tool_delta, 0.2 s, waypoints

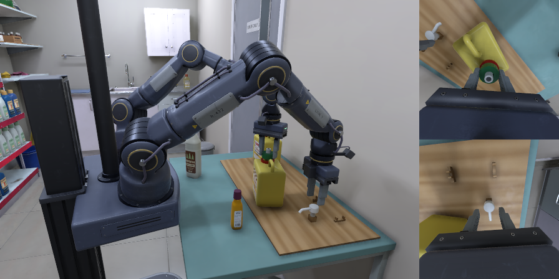R 337 425 682, 0 100 0, 21 0 -98, 44. L 218 342 848, 0 100 0, -79 0 61, 42. Base. Camera 522, 0 32 95, 100 0 0

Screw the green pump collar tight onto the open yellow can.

R500500500 L500500505500500556490
